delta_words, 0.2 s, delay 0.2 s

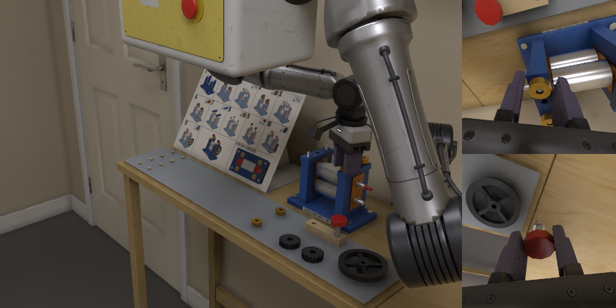R 348 529 873, 0 100 1, 95 0 -32, 34. L 267 509 1111, 0 100 0, -31 0 95, 35. Base. Camera 668, 0 40 92, 100 -1 0

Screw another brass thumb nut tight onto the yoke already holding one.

R right 0 close 34 L left 3 up 31 ccw 1 open 3 B500500500
